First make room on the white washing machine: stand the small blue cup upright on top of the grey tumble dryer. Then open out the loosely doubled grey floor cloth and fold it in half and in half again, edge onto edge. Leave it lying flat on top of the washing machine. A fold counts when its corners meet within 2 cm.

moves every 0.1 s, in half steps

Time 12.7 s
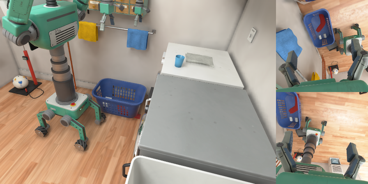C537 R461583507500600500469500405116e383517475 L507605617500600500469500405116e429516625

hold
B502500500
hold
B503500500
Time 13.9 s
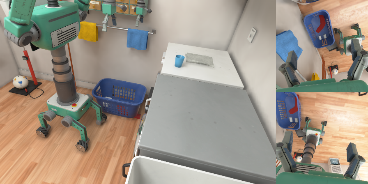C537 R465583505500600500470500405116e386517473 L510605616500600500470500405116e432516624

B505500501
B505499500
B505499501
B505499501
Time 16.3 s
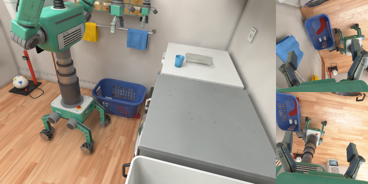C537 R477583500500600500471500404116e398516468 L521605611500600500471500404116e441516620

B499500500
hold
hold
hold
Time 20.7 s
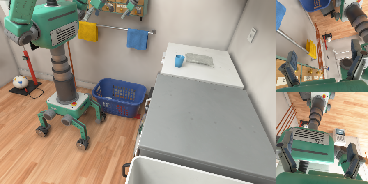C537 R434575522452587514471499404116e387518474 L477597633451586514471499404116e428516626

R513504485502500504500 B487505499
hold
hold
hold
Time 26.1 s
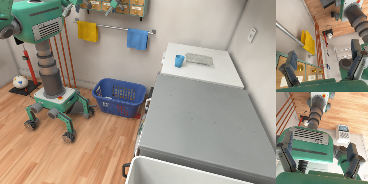C537 R400575536450586515470500404116e351519490 L445598647451586515471500404116e393516642

hold
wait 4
B501500500
B503499500
B505499500
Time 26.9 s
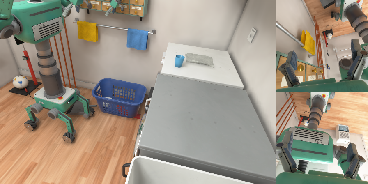C537 R401575536450586515470500404116e352519490 L445598647451586515471500404116e393516642

B505499500
B500500500
B502497500
B512490500
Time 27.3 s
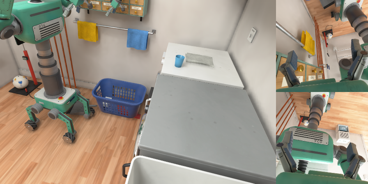C537 R401575535451586515470499404116e352519489 L446598646451586515470500404116e394516641

B521485500
B519485500
B510490500
B503488500
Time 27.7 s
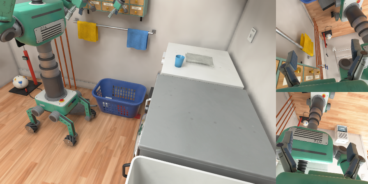C537 R407576525450585516470500405116e357519480 L452598636450585516470500404116e399516633

B501477500
B501463500
B502453500
B502452500
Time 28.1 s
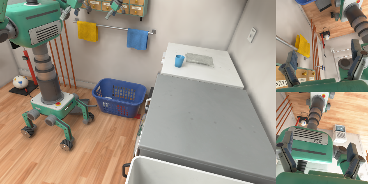C537 R403575513450585515471499404116e353519467 L447598623450586514471499404116e395516620

B502461500
B501478500
hold
hold
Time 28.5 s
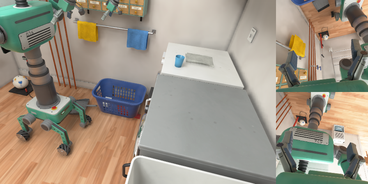C537 R399575500451585516470501405116e351519457 L444597611451586516470501405116e393516609

hold
hold
hold
hold
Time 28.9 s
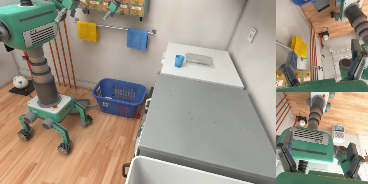C537 R401575506450586515471499404116e352519459 L445598617451586514471499404116e394516611

hold
hold
hold
hold
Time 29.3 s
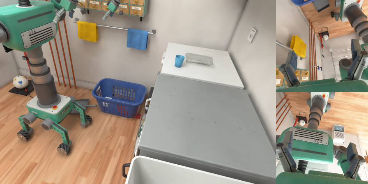C537 R400575503450586515470500404116e351519457 L445598614451586515470500404116e393516609

R499498503 L500510500499500498500 B500500500
L504522494498500496489
L509544485498500496500
L513564481499498494477
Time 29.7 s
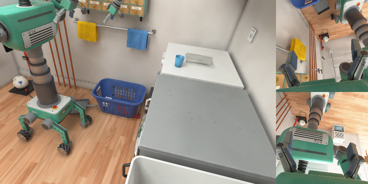C537 R400575503450586515470500404116e351519457 L446605612453587514471500404112e395518609

L517584479498498490500
L520594476497498488478
L521598473497498488500
L522598475497500488488
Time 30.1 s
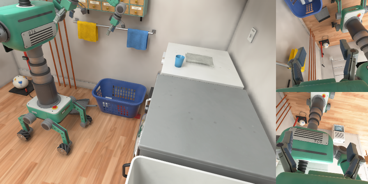C537 R400575503450586515470500404116e351519457 L451626608459590512472500404078e404524606

L522598475496500486500
L520598476496498486488
L520598476497498488500
L522598475497498488488
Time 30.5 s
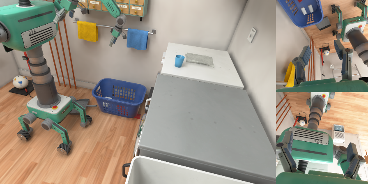C537 R400575503450586515470500404116e351519457 L456648603466594510473500404055e414534603

L522598475496498486500
L518598477494498487492
L508596483496498491500
L498596490499498492500
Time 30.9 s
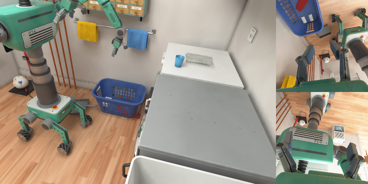C537 R400575503450586515470500404116e351519457 L460670599472596507474500403040e423547601

L482594499
L466592506498498496500
L457592512
L454592514
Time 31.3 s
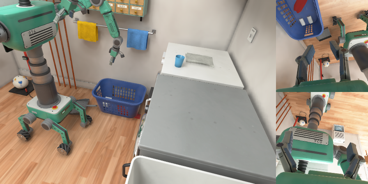C537 R400575503450586515470500404116e351519457 L453691600474596506476500403040e430560600

L452592515499498498500
L454592514
L452592515
L452592515502498499500
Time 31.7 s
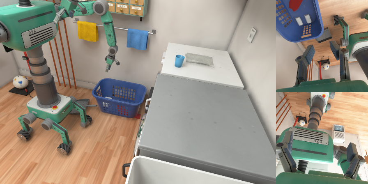C537 R400575503450586515470500404116e351519457 L443712603474597506477499403040e435575601

L454592514502496499500
L454590514
L452588519499498498500
L447586523498496496500
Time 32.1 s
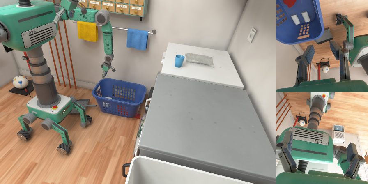C537 R400575503450586515470500404116e351519457 L433732607475597505479500402040e437593602

L440578528498496496500
L436572533500496496500
L434568538499496494500
L431566541499496494500
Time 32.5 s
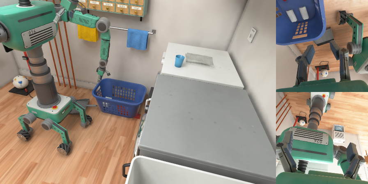C537 R400575503450586515470500404116e351519457 L420748615478597504482500402040e436609608

L429564542499494494500
L429564542499494494500
L429564542499496492500
L430564544499496492500
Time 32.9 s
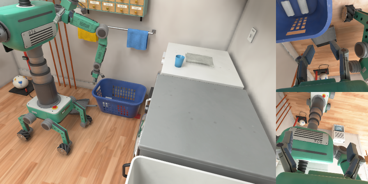C537 R400575503450586515470500404116e351519457 L405763624482598503485500401040e432625618

L428564545498494495500
L428564545498494495500
L429562547499496494500
L430558549499496492500
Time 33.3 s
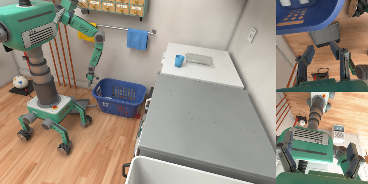C537 R400575503450586515470500404116e351519457 L390778634486599501489500401040e423641630

L429554553499496492500
L427552558500496491500
L427550558500494491500
L427550558498494490500
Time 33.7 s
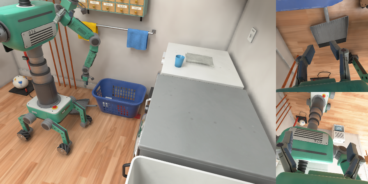C537 R400575503450586515470500404116e351519457 L374790646492600501493500400040e409654643

L430550559498496490500
L430548559500496491500
L436542552500496491500
R497498497 L445536544499498492500
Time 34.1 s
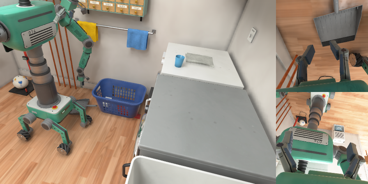C537 R400575503450586515470500404116e351519457 L360800658498600500496500400040e389665653

L462524532499498494500
L474514520
hold
L496498502
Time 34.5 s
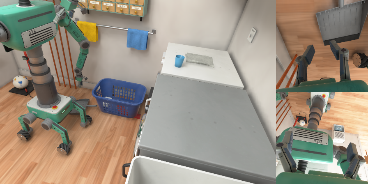C537 R400575503450586515470500404116e351519457 L356804662500600500496500400040e380669655

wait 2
L499498498
hold
R497504499e503508503 L499502498e497506503
R497514499e503518503 L500512500e498516505
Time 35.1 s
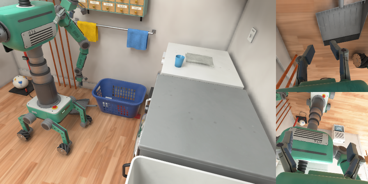C537 R400576503450586515470500404116e351519457 L356805662500600500496500400040e379669655

R497526499e503530503 L500526500e499528503
R497536499e503540503 L500536500e498538501
R497544497e503544503 L499544498e492546497
R497550497e504544500 L497550499e487550495
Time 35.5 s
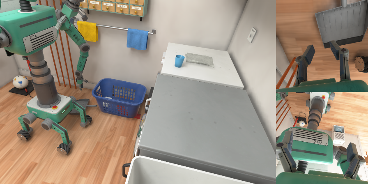C537 R400585503450585515470500404116e352527457 L356814662500600500496500400040e378677655

R497546499e504544500 L497544499e492548497
R497540499e503544503 L500538500e499542498
R497538499e502542504 L501536502e500540500
R497536499e502542504 L500536500e501540502
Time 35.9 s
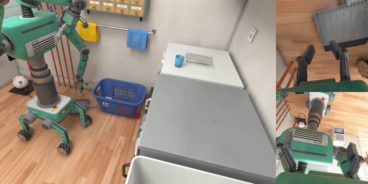C537 R400595503450585515470500404116e352536457 L356823662500600500496500400040e377686654

R497538499e503544503 L499538498e500542500
R497538499e503544501 L500538500e500542500
R497540497e503544501 L499540498e497544499
R497536497e502542504 L500536500e501540502
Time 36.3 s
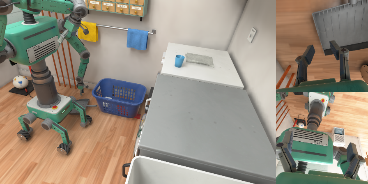C537 R400604503450585515470500404116e352545457 L356832662500600500496500400040e377695654

R497536499e502542504 L500536500e503540501
R497540499e503544503 L500538500e500542500
R497542499e503544503 L499540498e497544499
R497540499e503544501 L500538500e500542500
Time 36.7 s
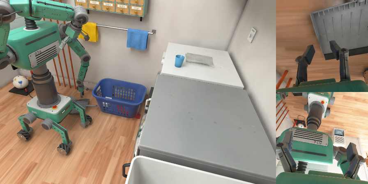C537 R400613503450586515470500404116e352554457 L356841662500600500496500400040e377704655

R497538499e503544501 L500538500e500542500
R497538499e503542501 L500536500e501540502
R497532499e502542504 L499530498e506536504
R497522499e500536504 L500520500e513528505
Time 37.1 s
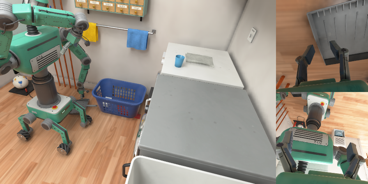C537 R400621503450586515470500404116e352563457 L356849662500600500496500400040e378713655

Re500522504 L500510500e510516502
hold
hold
hold
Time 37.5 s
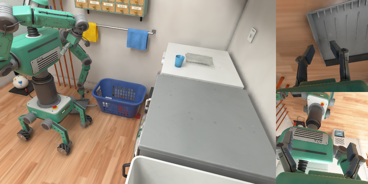C537 R400621503450586515470500404116e351565457 L356850662500600500496500400040e380715655

hold
R497500499
R497506499 L500504500
R497518499e503520501 L500516500e497520499
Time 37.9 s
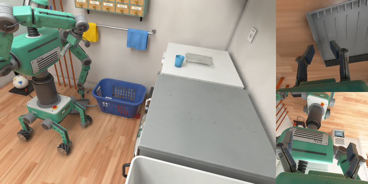C537 R400622503450586515470500404116e352565457 L356851662500600500496500400040e379715655

R497528497e503534501 L500526500e503532501
R497528497e501536502 L499528498e503532503
R497514499e502520504 L500514500e501518502
Le500506500
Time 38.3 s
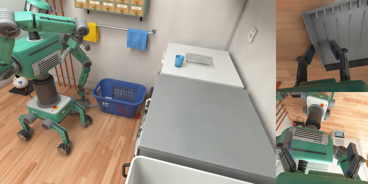C537 R400628503450585515470500404116e351571457 L355856662500600500496500400040e379721655

hold
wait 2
L503498501
L505500502500500500493
L510500507
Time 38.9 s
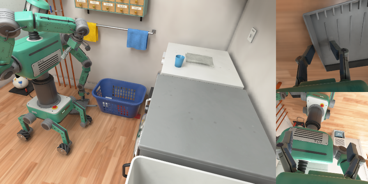C537 R400628503450586515470500404116e351571457 L356856662500600500496500400040e379721655

L512502508500498500485
L517502508
L517502508500500500481
L512500508
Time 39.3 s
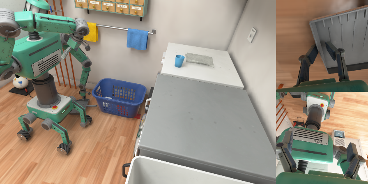C537 R400628503450586515470500404116e351571457 L359857664500600500497500400017e378721656

L506500504
L503498503
hold
hold
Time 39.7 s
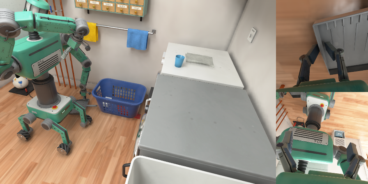C537 R400628503450586515470500404116e351571457 L360858665500600500497500400017e378721656

L501496497502498499493
hold
L499498498500500500500
hold
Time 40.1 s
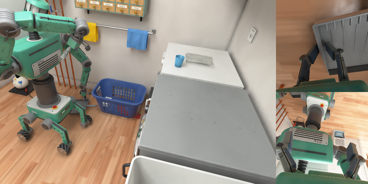C537 R400628503450586515470500404116e351571457 L360858664500600500497500400013e378721656

hold
hold
L502496499499500498490
hold
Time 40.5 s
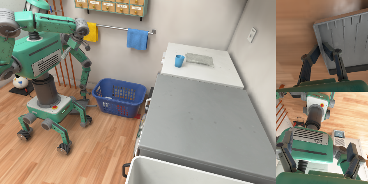C537 R400628503450586515470500404116e351571457 L360858664500600500497500400004e378721656

L500496500500500500500
hold
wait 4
L498496501
L498496505500504500500
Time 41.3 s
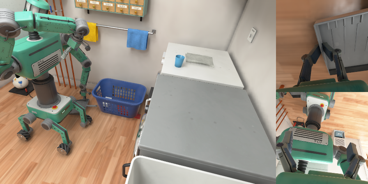C537 R400628503450586515470500404116e351571457 L360858665500600500497500400004e378721656

L496496511500506500500
L496496515500508500500
L495494518500510500500
L494494520500512500500
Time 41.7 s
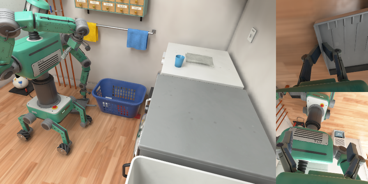C537 R400628503450586515470500404116e351571457 L359857668500600500491500400004e376721657

L494496520500512500500
L494496520502512499500
L494494520502512499500
L495494518500510500500
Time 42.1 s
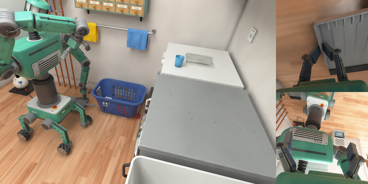C537 R400628503450586515470500404116e351571457 L358857672500600500482500402004e374721658

L497496517500510500500
L499496512
L498496505500504500500
hold
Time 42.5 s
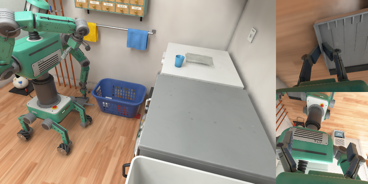C537 R400628503450586515470500404116e351571457 L358857675500600500478500402004e373721659

hold
hold
hold
L500494500500500500510
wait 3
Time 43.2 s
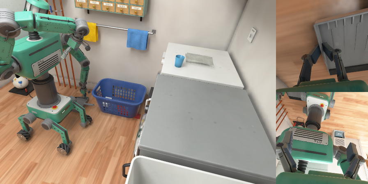C537 R400628503450586515470500404116e351571457 L358857675500600500479500402009e373721659

hold
L499496498
L499496498500502500516
hold
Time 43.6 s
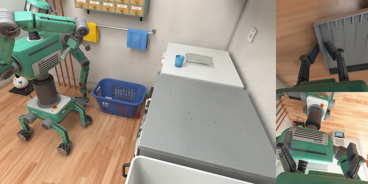C537 R400628503450586515470500404116e351571457 L358857675500600500478500402029e373721659

hold
hold
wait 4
L501494497
L501492497
